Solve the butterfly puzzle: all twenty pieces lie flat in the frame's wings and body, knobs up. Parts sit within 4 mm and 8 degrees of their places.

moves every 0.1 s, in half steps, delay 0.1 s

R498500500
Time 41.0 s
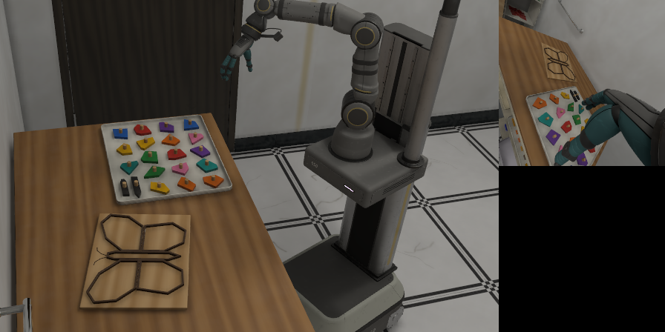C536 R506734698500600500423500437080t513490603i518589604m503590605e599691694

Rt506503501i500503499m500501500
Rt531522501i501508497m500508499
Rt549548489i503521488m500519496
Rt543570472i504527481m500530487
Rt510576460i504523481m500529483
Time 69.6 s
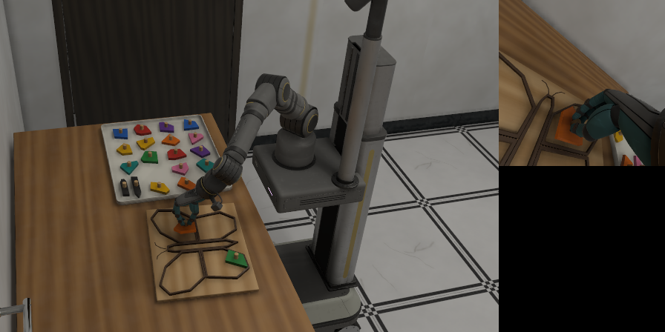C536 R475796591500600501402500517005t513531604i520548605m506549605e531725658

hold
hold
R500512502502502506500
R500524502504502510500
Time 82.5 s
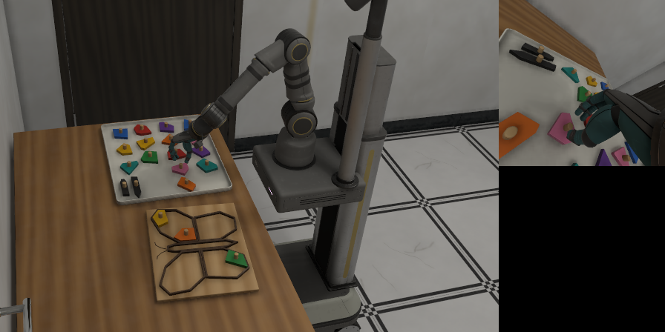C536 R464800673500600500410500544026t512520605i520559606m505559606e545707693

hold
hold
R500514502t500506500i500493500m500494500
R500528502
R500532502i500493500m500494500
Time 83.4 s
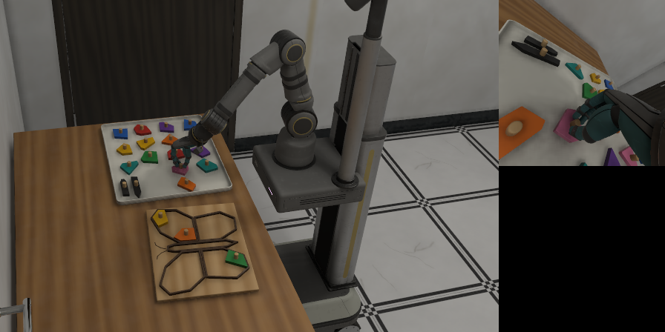C536 R465805673500600500410500544009t513527605i520549606m505550606e542707692

R498500502t500502499i500497499m500499499
Rt501506498i499497499m500498499
Rt501508497i499497498m500497498
R500494500t501509497i499496498m500496498
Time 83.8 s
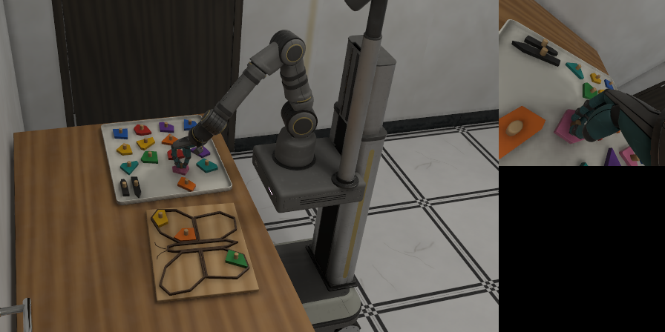C536 R464806673500600500410500544005t513529605i520545606m505548605e541707692

R500484500t501508498i499496499
R500464500t501507498
R498444498
R498436488500492500500
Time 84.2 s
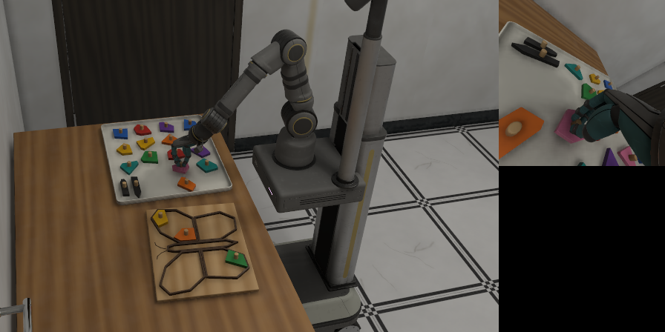C536 R465803673500600500410500544004t513529604i521545606m505548605e543707692

R498442470500482500500
R499458446500466500500
R499478420500450498500
R499490396500436498500
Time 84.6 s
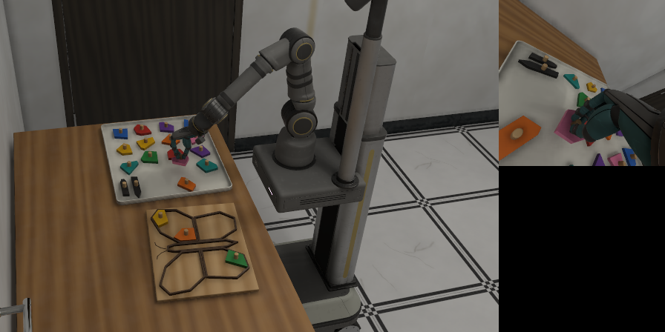C536 R464794669500600500407500536004t513529604i520545606m505548605e549706693

R498498380500426498500
R498498372498420500500
R498500368498416500500
R496500366498416500500e446514495
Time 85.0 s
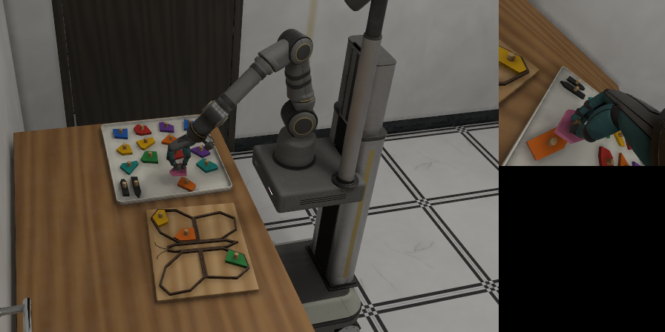C536 R465793650501600501400501498004t513529604i520545606m505548605e546706692

R496500366498416500500e430520499
R496498370496420500500
R498498380496424500500
R499502396496434500500
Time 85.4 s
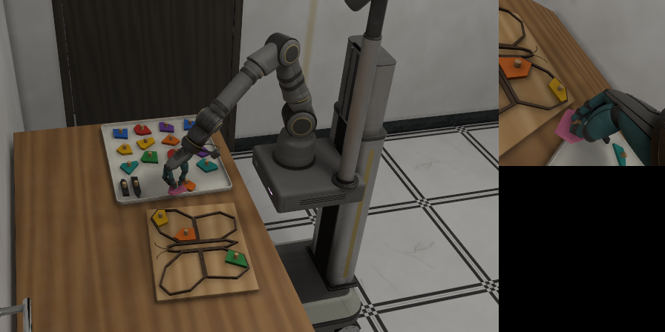C536 R464793625501600501415501448004t513529604i520545606m505548605e533711691

R499508420498448500500
R497512446498466500500
R498516470498480500500
R500514486
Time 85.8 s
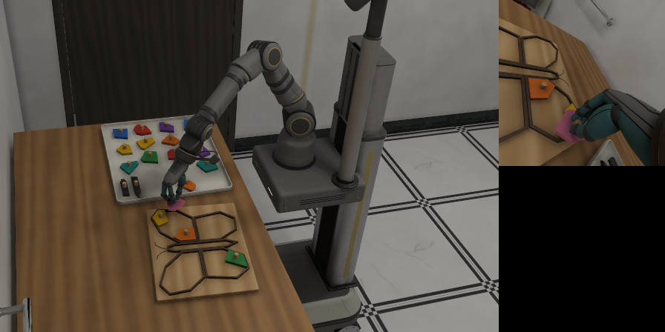C536 R464794613500600500432501427004t513529604i520545606m505548605e524715691

R500508496
hold
hold
hold
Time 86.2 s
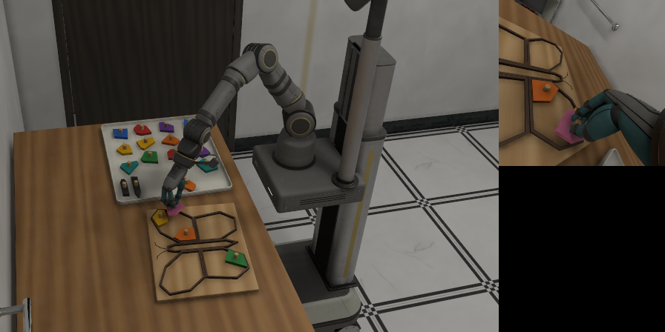C536 R464796611500600500435500424004t513529604i520545606m505548605e522716690

R500512502494500500500
R502524502488500502500
R502534502488500502500
R502534502
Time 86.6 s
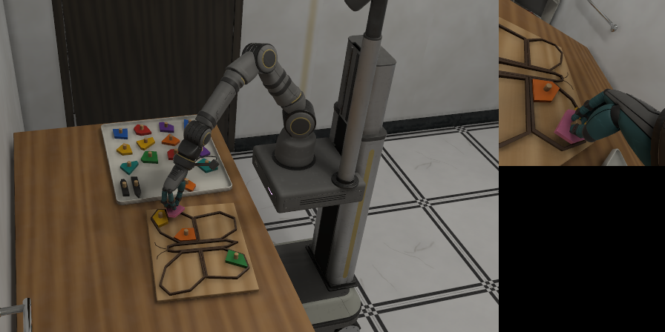C536 R464799611500600495435496424004t513529604i520545606m505548605e521717691

R500528502
R500522502
R496516504
R494510506
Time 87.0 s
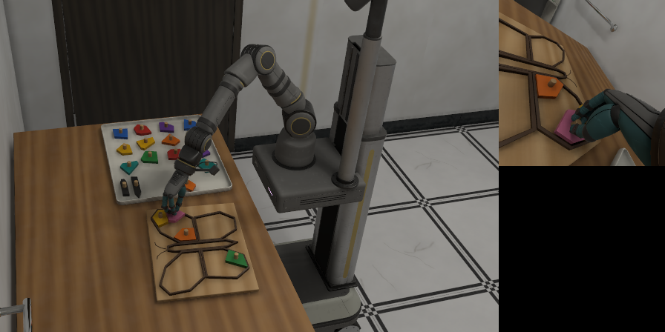C536 R464803611499600494435495424004t513529604i520545606m505548605e521717690

R492506506
hold
hold
R498500502
hold
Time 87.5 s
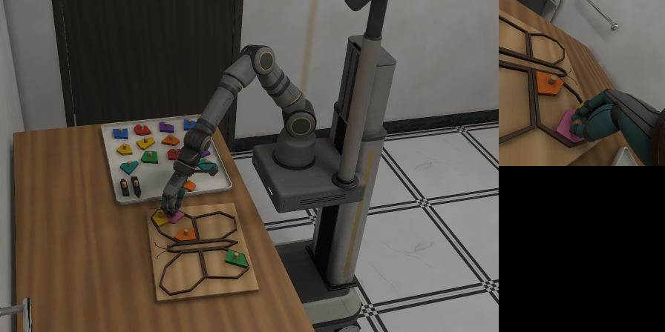C536 R464804612499600494435495424005t513529604i520546606m505548605e520718690

hold
Rt500504499i499498499m500498499
R498498502t500499500i500499500m500499500
Ri500501500m500501500
R498496502t500498500i500502500m500502500
Rt500498500i500502500m500503500
R498494502t500497500i500503500m500503500
R498488500t500492500i499512499m500508500
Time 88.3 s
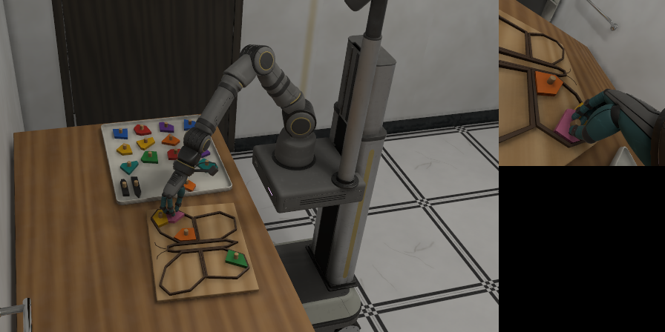C536 R464803612499600494435495424011t513526605i521548606m505550605e520718690

R500476502t500493500m500508500
R498458504t500496500i499508499
R494444512500504500500
R484448530500514500500
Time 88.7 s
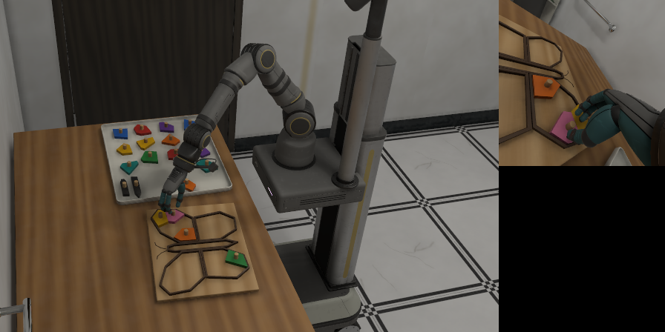C536 R463798612499600494435495424025t513520605i520559605m505558605e521717692

R473462552500528500500
R457482585500544498500
R443492611502556498500
R432498631502566498500
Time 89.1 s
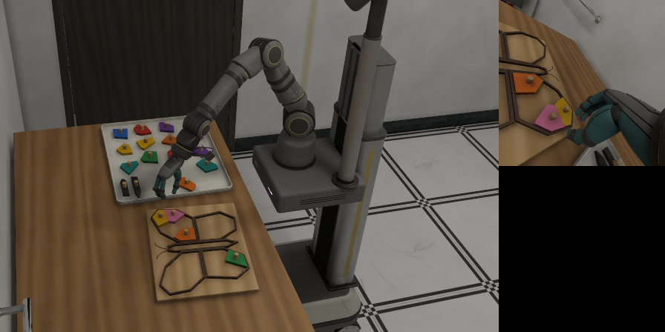C536 R457793624499600494421495439026t513520605i520559605m505558605e528713693

R426498643502572498500
R424498647502576498500
R424498651504578498500e504498498
R422498651504578500500e490504500
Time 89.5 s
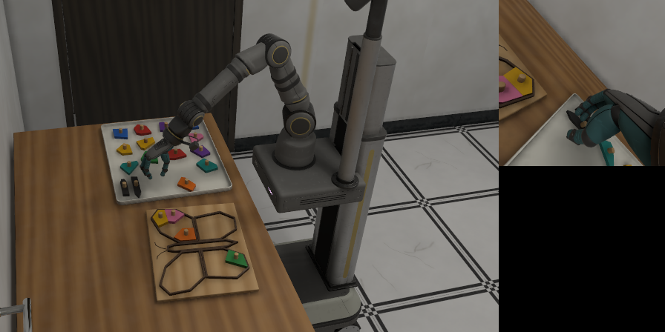C536 R447793644498600495404497471026t513520605i520559605m505558605e531711693

R422500651504578500500
R420500651502578500500
R422502651502578498500
R422502651502578498500
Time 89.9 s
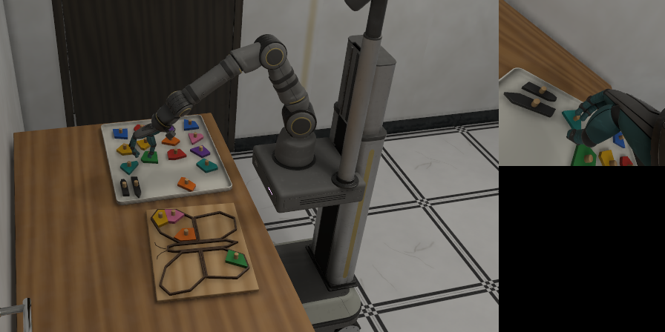C536 R432793672498600497402498521026t513520605i520559605m505558605e527713693

R422502651504578496500
R422500651502578498500
R422502649502576498500
R426502643502572498500
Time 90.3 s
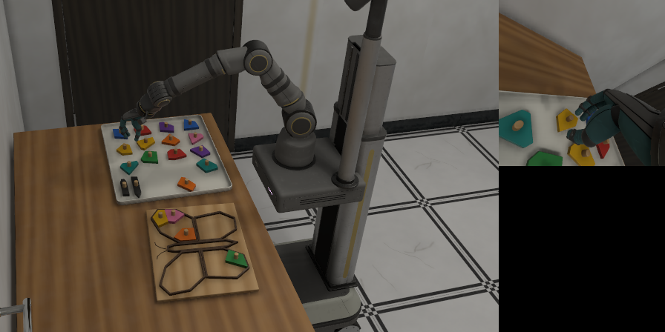C536 R421793694499600499417500556026t513520605i520559605m505558605e519718694

R432502631502566498500
R443506609502556498500
R457514583500542500500
R475528550500526500500
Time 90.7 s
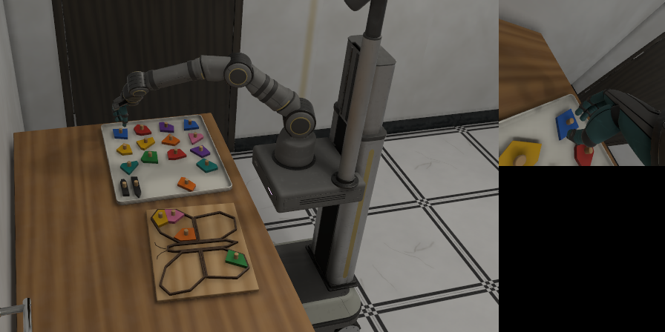C536 R410793715500600499443501582026t513520605i520559605m505558605e506730696

R486538528500514500500
R494540510
R498532504
R500520500
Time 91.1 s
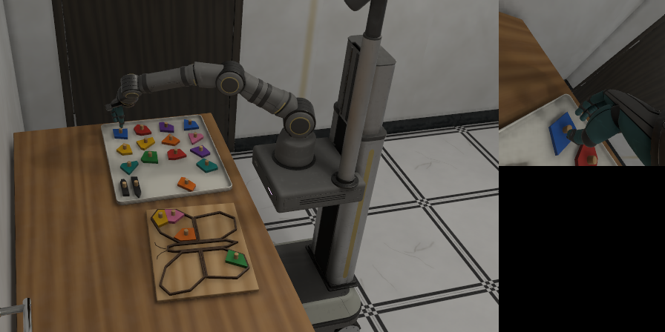C536 R408799719501600499451501587026t513520605i520559605m505558605e501739697

hold
hold
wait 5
R502498500
hold
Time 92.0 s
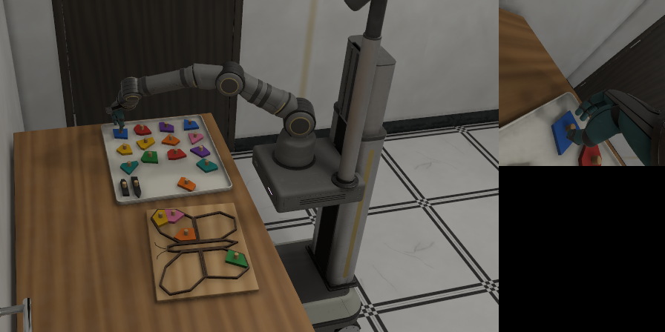C536 R408801719500600499451501587026t513520605i520559605m505558605e500739697

hold
R500500500
hold
R500502500t500504500i500498500m500497500
R502514502502500500500t500506500i500496500m500495500
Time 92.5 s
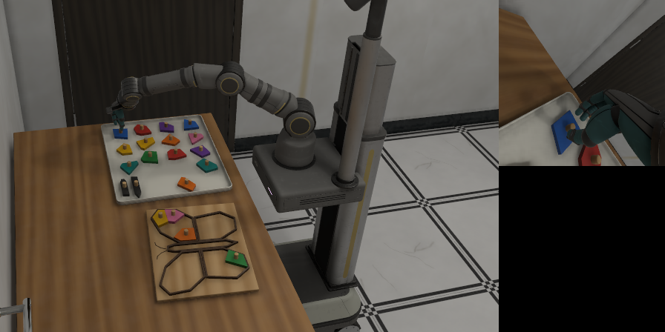C536 R408801719500600499451501587026t513520605i520559605m505558605e500739697

R504528504t500506500m500495500
R504532504t500505500i500496500m500495500
R504524502t500505500i500496500m500495500
R502510500500502502500t500505500i500496500m500495500
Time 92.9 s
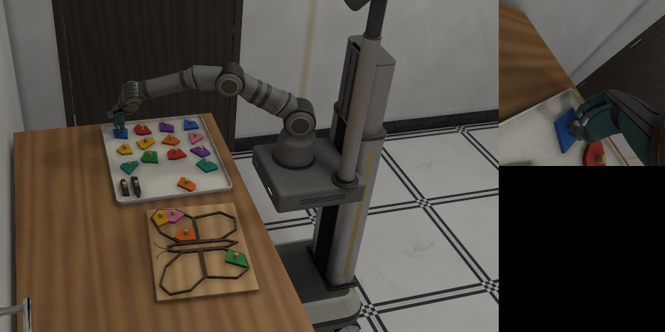C536 R409805720500600500451500587012t513527605i520554605m505552606e500740697

R502504500t500505500i500496500m500494500
Rt500505500i500496500m500494500
Rt500501499i500499500m500499499
Rt500505498i500498499m500499498
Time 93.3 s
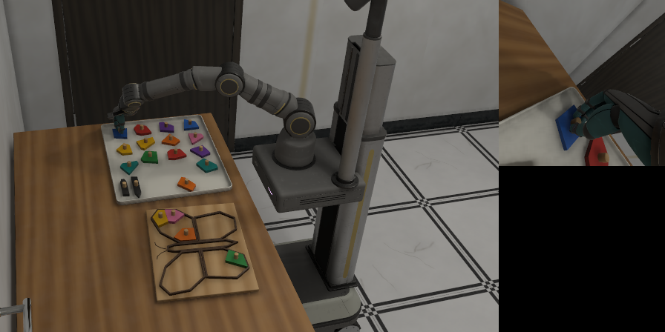C536 R409806720500600500451500587006t513530605i520551606m505547606e500739697

Rt500508497i499497499m500498498
R500492500
R500482500
R500462500500498500500t501506498e508488510
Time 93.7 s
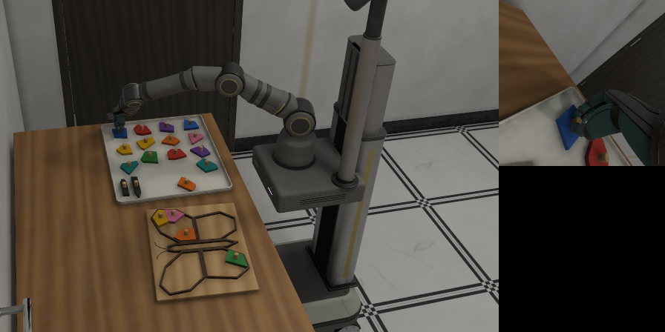C536 R409805720500600500451500587005t513532604i520551606m505547605e500739697

R502440498500496500500
R508432488500490500500i500496498
R520438470500478500500
R533460448500462498500
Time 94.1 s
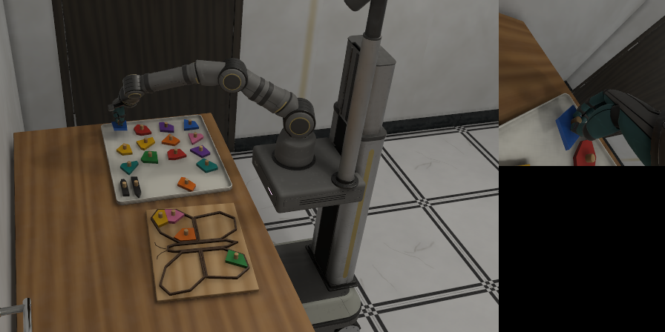C536 R410795718499600500447500585004t513532604i520551605m505547605e504734698

R551478423500444498500
R563490403500430498500
R573496389500420500500
R576498385500414500500
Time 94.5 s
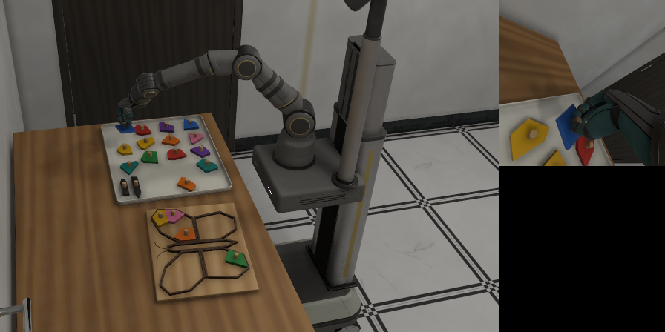C536 R417793706500600500424500565004t513532604i521551605m505547605e512724697

R578500383498412500500
R578500381498412498500
R578500381498412498500
R576500381500412498500
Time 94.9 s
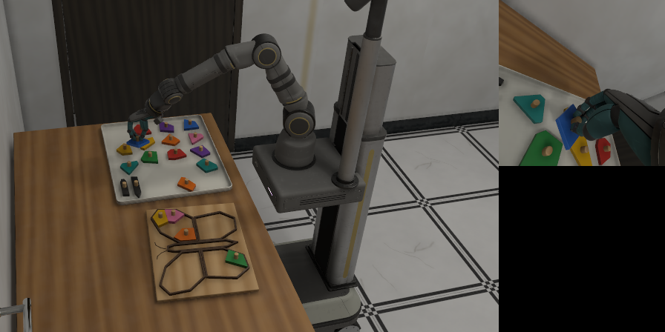C536 R430793687500600500402499521004t513532604i521551605m505547605e526714697

R576500383500412498500
R576500381498412498500
R576500381498412498500e513496538
R574500381498412498500e497504544
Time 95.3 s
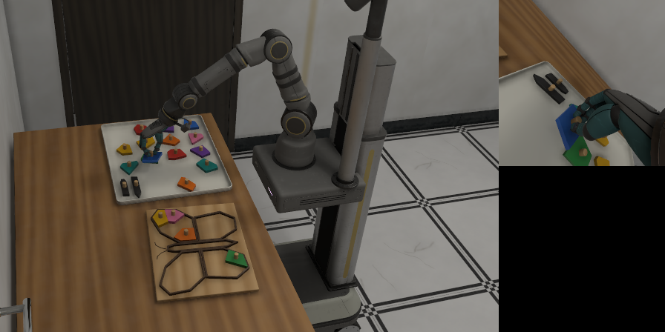C536 R445793664500600501406500465004t513532604i521551605m505547605e534710701

R574498381498412498500e481512548
R574496381498412498500
R574496379496412498500
R574496381496412498500
